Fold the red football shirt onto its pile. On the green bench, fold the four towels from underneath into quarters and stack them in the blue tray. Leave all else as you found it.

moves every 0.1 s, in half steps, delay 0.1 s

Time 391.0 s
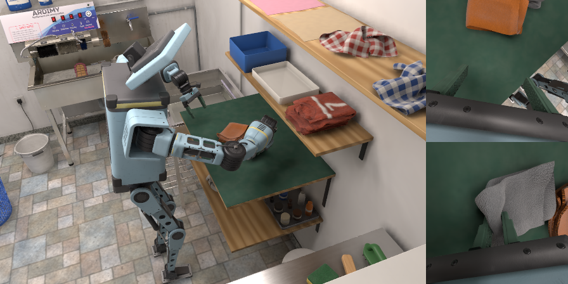C539 R538796588479595522425470559017e506735514 L467776651544585471446499416101e388721720

R477454515514510489496
R475452518511514487500
R474454520508516488496
R474454522506518488500e502480481
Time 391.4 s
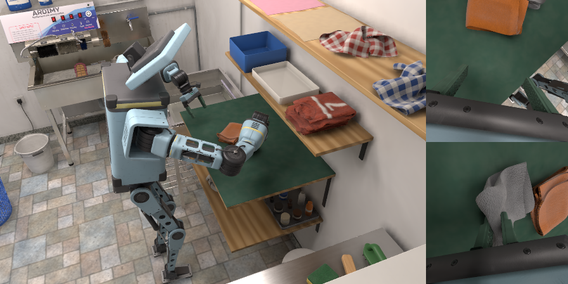C539 R533787591490594532428471563014e506733505 L467775651544585471446500416101e388721720

R472456523502518491496
R472458521495520495500
R472462521491520498505
R474462522489522496500
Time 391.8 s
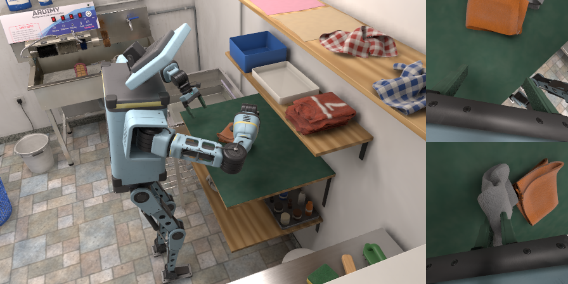C539 R526777596500595532436475573013e506729504 L467776651544585471446500416101e388721720

R474466522489522496500
R474468522489520498500
R476472522490520500500
R478476519488522503500
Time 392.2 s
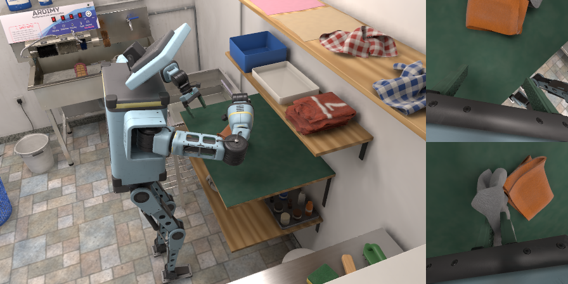C539 R521770601505597524447482583013e508725511 L467776651544585471446500416101e388721720

R480478519488522503500
R480478521491520504500
R480478521491520504500
R480480519490520502500
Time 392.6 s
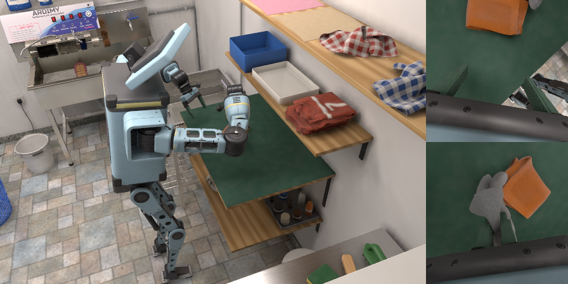C539 R516765605506599516461488591013e509721520 L467776651544585471446500416101e388721720

R483484516490518502500
R487486513492514502500
R492492508496508501500
hold
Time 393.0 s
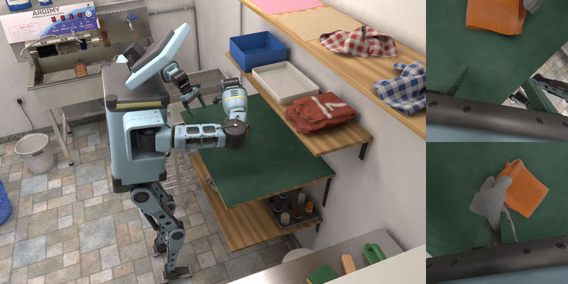C539 R513761609506599509472493596013e509718527 L467776651544585471446500416101e388721720

hold
hold
R500500500500502500500
hold
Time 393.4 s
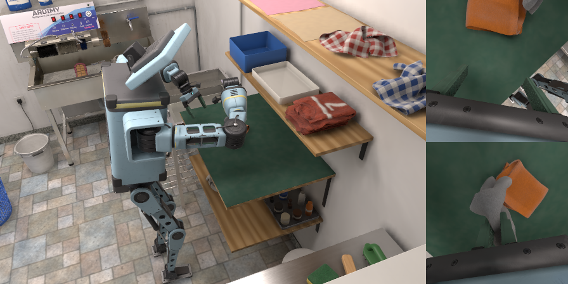C539 R513761609506599509473493596013e509718528 L467776651544585471446500416101e388721720

hold
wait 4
R498498502500506502500
R497496507498512502500e500490508
R496494511498516502500
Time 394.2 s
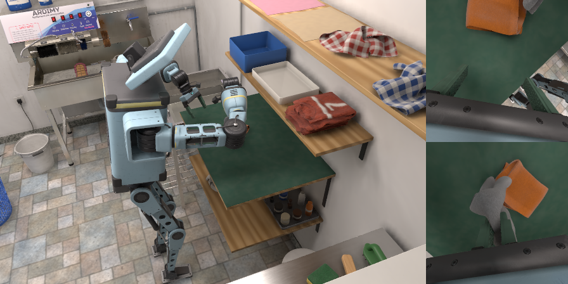C539 R513761609506599509474493596013e509718528 L467776651544585471446500416101e388721720

R495490513498520502500
R493490514500524502500
R493492514500524502500
R493492514498524502500
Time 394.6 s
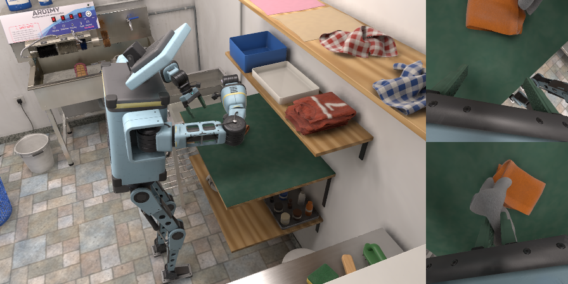C539 R512760611505600508488493599013e509716532 L467776651544585471446500416101e388721720

R495492513498524502500
R495492515500524502500
R494494518500524502500
R496498519500524502500
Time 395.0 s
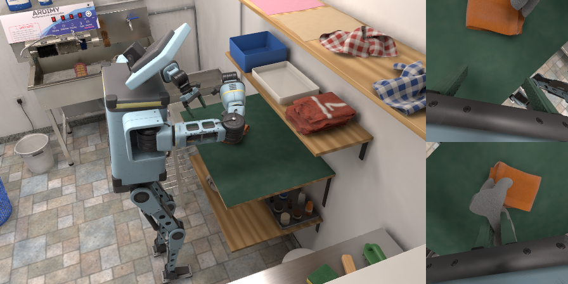C539 R510758615504600506506494600013e508716536 L467776651544585471446500416101e388721720

R496500519500524502500
R499502521500524502500
R499504521502524502500
R499506521502524500500
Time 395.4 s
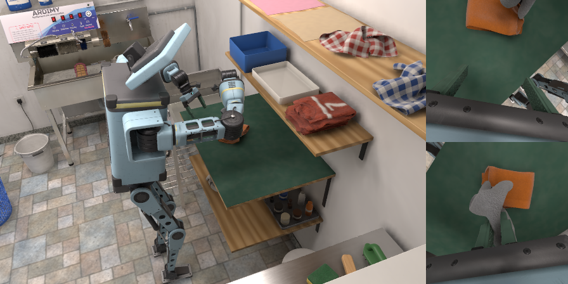C539 R510758619503600506523494597013e507716540 L467776651544585471446500416101e388721720

R501508522500524500500
R504512526500520500500
R506520527502516500500
R509530531504510499500
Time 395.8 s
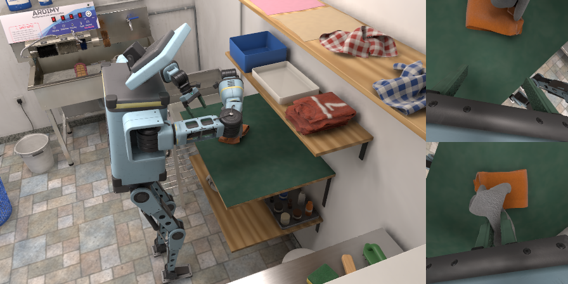C539 R510760624504600505539494592013e505717545 L467776651544585471446500416101e388721720

R513536530506504499500
R512532526
R510524518503500497500
R505514511
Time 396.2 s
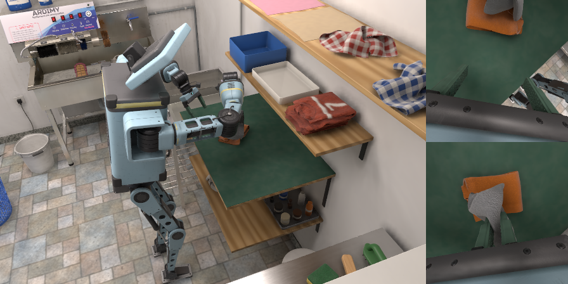C539 R512767630505600508543491590013e503720550 L467776651544585471446500416101e388721720

hold
hold
hold
hold
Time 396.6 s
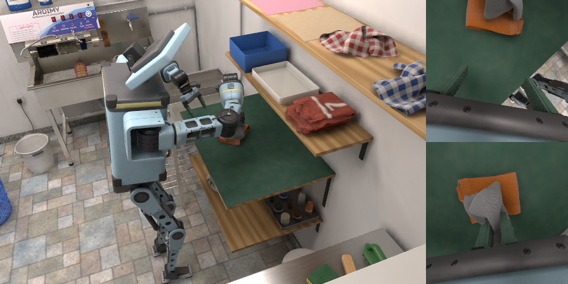C539 R513768631506599509542490590013e502721551 L467776651544585471446500416101e388721720

hold
hold
hold
hold
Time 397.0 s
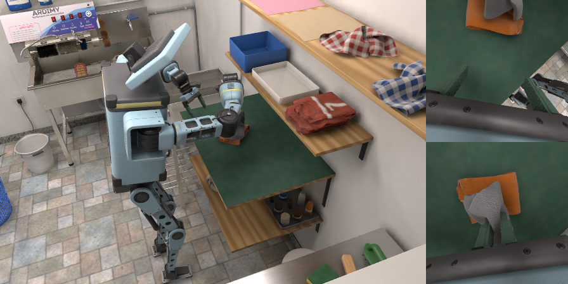C539 R513768631506599509542490590013e502721551 L467776651544585471446500416101e388721720

hold
hold
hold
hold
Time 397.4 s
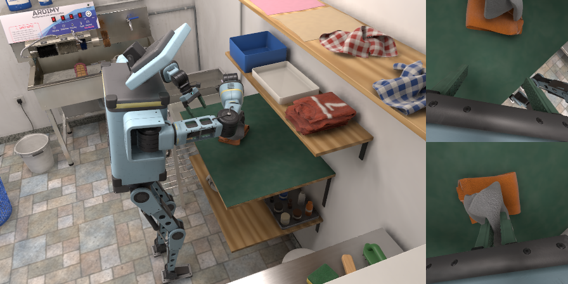C539 R513768631506599509542490590013e502721551 L467776651544585471446500416101e388721720

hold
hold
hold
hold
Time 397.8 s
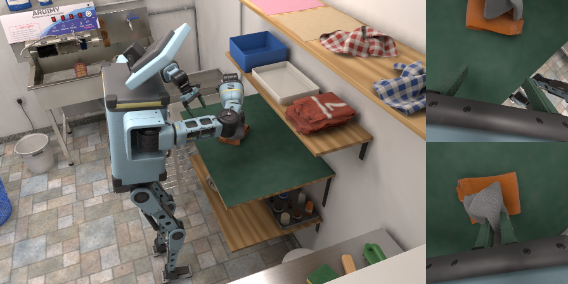C539 R513768631506599509542490590013e502721551 L467776651544585471446500416101e388721720

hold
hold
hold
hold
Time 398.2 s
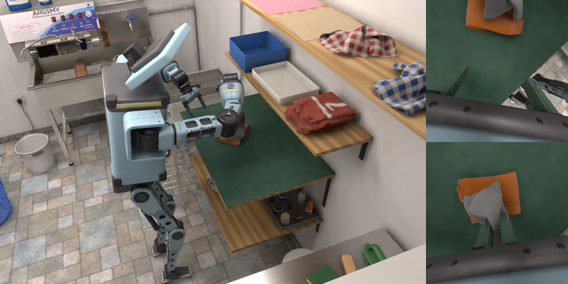C539 R513768631506599509542490590013e502721551 L467776651544585471446500416101e388721720

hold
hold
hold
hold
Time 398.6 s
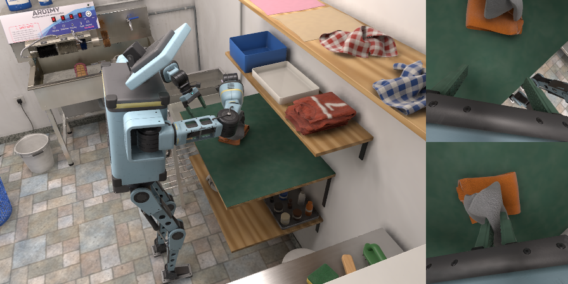C539 R513768631506599509542490590013e502721551 L467776651544585471446500416101e388721720

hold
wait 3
R498490492500500500500e505488493
R496482482498498500500
R494476475498494500500
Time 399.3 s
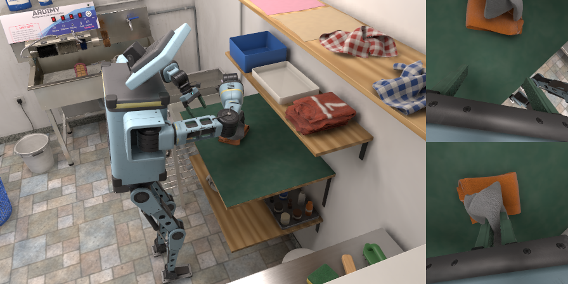C539 R513768631506599509542490590013e503720550 L467776651544585471446500416101e388721720

R491476469498490502500
R495478468498484500500
R497484470498480500500
R498490472498480498500
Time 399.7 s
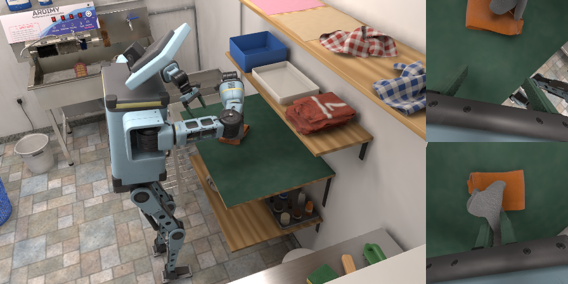C539 R512763625505600508535491593013e505718544 L467776651544585471446500416101e388721720

R500492471498478498505
R501494475500478498500
R503496477500478498500
R504498481500478498500
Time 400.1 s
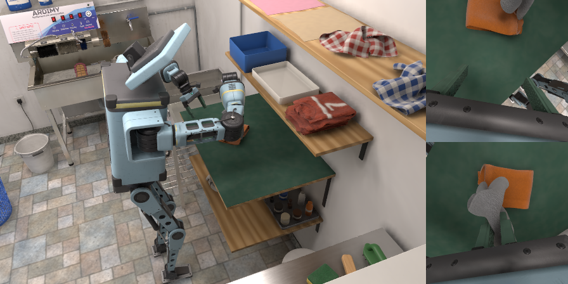C539 R511761619505600508520492598012e507717539 L467776651544585471446500416101e388721720

R504500483500478498500
R505500485500476498500
R504502483500476498500
R507502484500478498500
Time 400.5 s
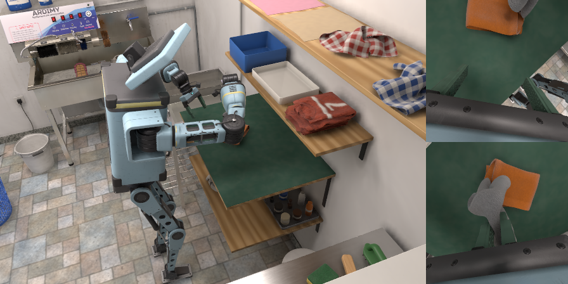C539 R512761615505600508503492600012e508717534 L467776651544585471446500416101e388721720

R507502484500478498500
R507500484500478498500
R505500485500478498500
R505500485500478498500e504492481
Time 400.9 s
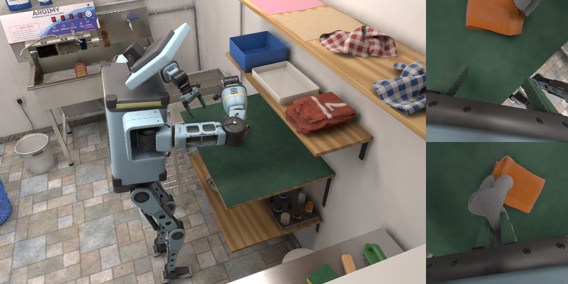C539 R514761611506599509487492599012e509718530 L467776651544585471446500416101e388721720

R505502485500478498500
R505500487502482498500
R504500491502488498500
R503500495500494498500
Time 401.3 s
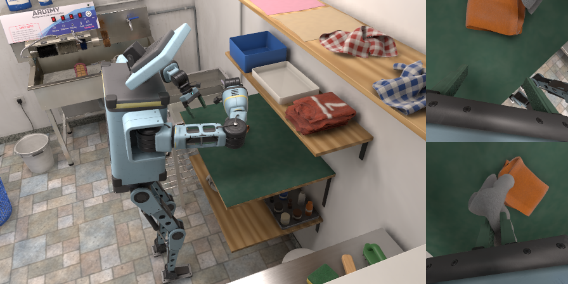C539 R515761608506599510472492596012e509717526 L467776651544585471446500416101e388721720

hold
R500500500500498500500
hold
hold
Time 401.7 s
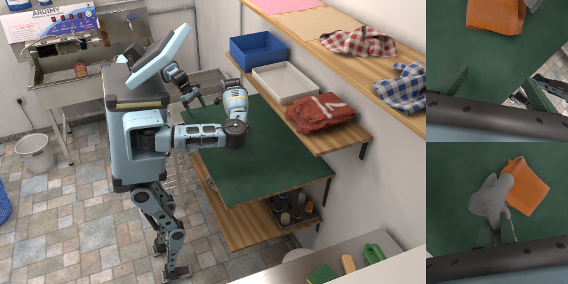C539 R515761607507599510470492595012e509717526 L467776651544585471446500416101e388721720

hold
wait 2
R503502497502494498500
R506506492503488497500
R509510486503480497500
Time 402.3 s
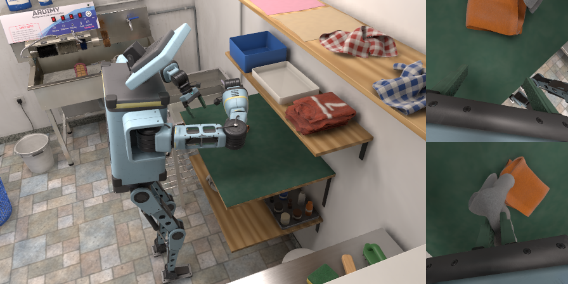C539 R515762607507599511468492594012e509717525 L467776651544585471446500416101e388721720

R513512483505476495500
R513512483507474494500
R513514483507472494500
R514514482507472494500
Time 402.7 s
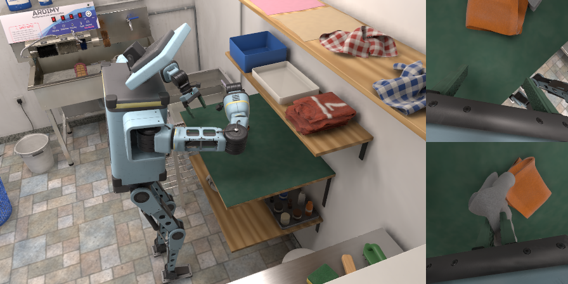C539 R517764604508598516453490588012e509719519 L467776651544585471446500416101e388721720

R516516482507474494500
R518518482507474494500
R522522481509474496500
R526526480509474496500
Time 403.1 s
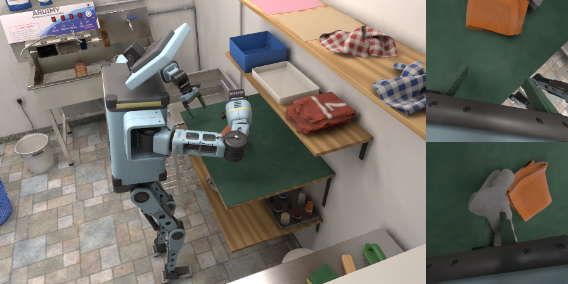C539 R521768600509597523436488576012e509722511 L467776651544585471446500416101e388721720

R528530479512474497500
R530532479512474497500
R532536478510476500500
R534540480507478505500
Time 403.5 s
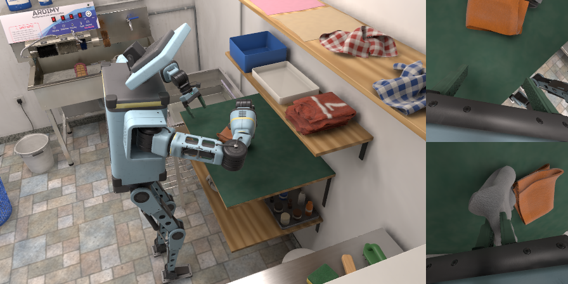C539 R527774595506595532423484562012e507726503 L467776651544585471446500416101e388721720

R535544482504478509500e497514497
R536546486501480514500
R534544488498482517500
R528542490489486515500
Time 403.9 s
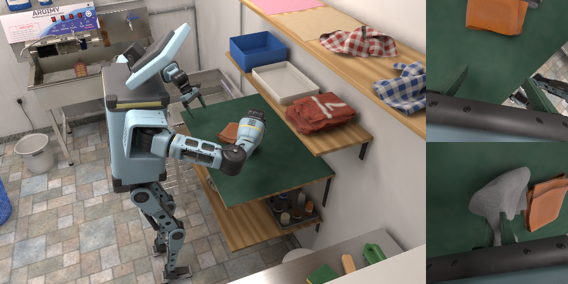C539 R535783591495594535416477549012e506730502 L467776651544585471446500416101e388721720

R522538489480490513500
R519534492478492511500
R517528494478492511500
R514522497481494508500
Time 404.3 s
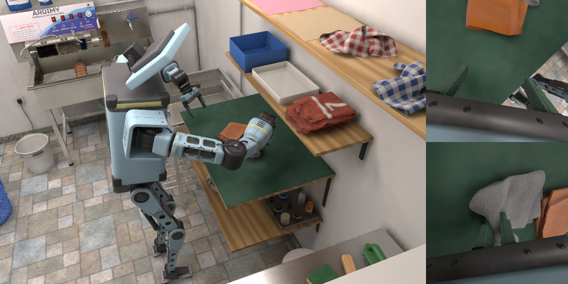C539 R540792589483596523414474545012e507731513 L467776651544585471446500416101e388721720

R510516498485496505500
hold
R502506498496498501500
hold
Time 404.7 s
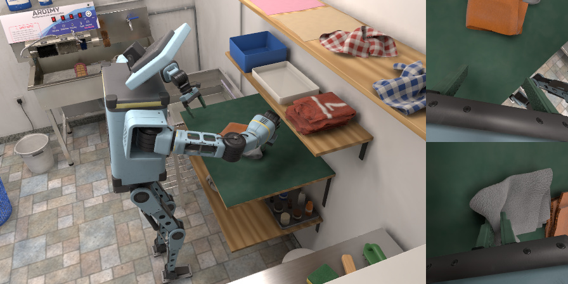C539 R542795589477596513414474545012e507731522 L467776651544585471446500416101e388721720

R500504498
R502502498500500500514
R507500494
R512498491500500498530
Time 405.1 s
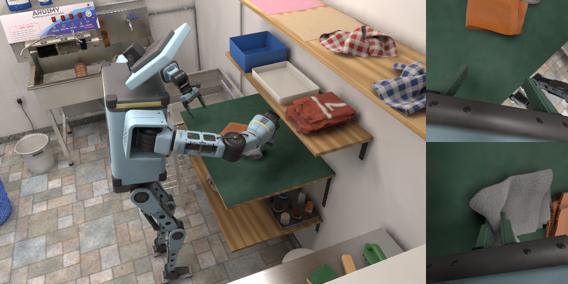C539 R542795588476596512414473544014e507731523 L467776651544585471446499416101e388721720

R515498493
R515500495500500500522
R515500495
R515500493500500500513
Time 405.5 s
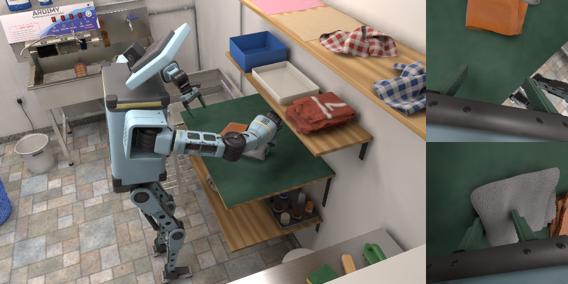C539 R545795587477597512414474544058e507731523 L467776651544585471446500416101e388721720

R511500493
R509500496
hold
hold
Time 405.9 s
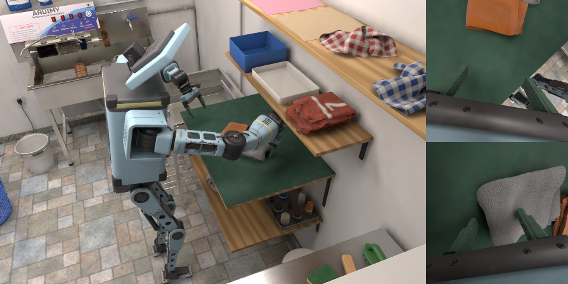C539 R548795585477597512414474544071e507730525 L467776651544585471446500416101e388721720

hold
hold
R500494500505502495500
R500488500514504489500
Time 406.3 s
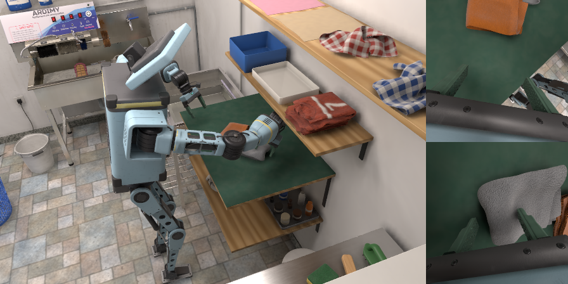C539 R548795585477597512414474544071e507730525 L467776651544585471446500416101e388721720

R498480498520506481500
R495476497526508478500e496498411
R493474497521516477500
R489478498511524477500
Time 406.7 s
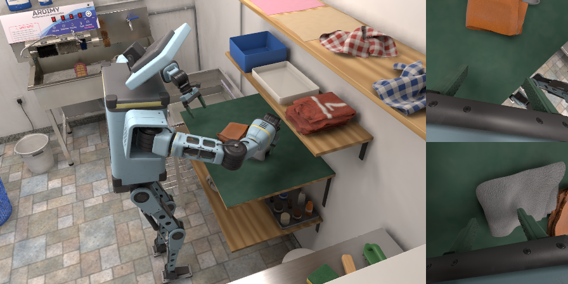C539 R548790585493596528413480546071e507730510 L467775651544585471446500416101e388721720

R485482499505530478500
R487482497505532478500
R489484496503532479500
R487486497504534481500
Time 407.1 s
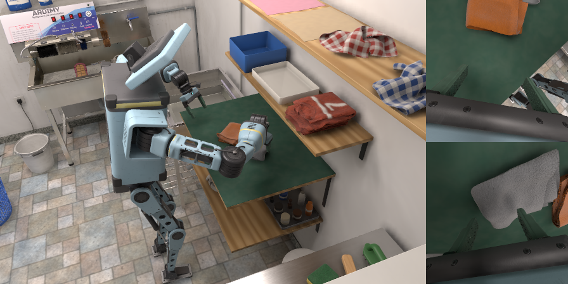C539 R545786585516594532423491563071e505729498 L467776651544585471446499416101e388721720

R485488497502536491500
R485494495503536503497
R485496497502536510500
R485498497501536514500
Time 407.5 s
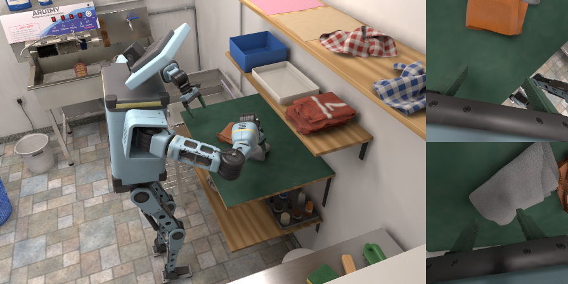C539 R541784584527592528442493581068e504729495 L467776651544585471446500416101e388721720

R485498497503536514500
R485500497503538514500
R485500497503538514500
R485498497503536514500e504498507
